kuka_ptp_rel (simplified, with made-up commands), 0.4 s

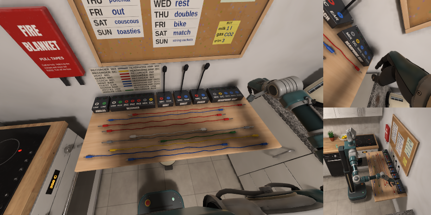R joints 1 69 6 92 47 -53 -7, 527 -573 1074, 11 -44 -89, 99 8 9, 9, tips 15 30 124, 15 64 125, 6 43 75, -10 40 66, -22 39 60. Torso joints 831. Base. Head -7 52. Camera 127 -16 1546, 62 -7 -78, -12 -99 0

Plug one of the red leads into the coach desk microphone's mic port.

PTP_REL {A1 0.68, A2 1.21, A3 0.71, A4 -1.81, A5 1.40, A6 -5.33, A7 0.62}
GRIP(9.0)
SET_torso({t1 -0.9})
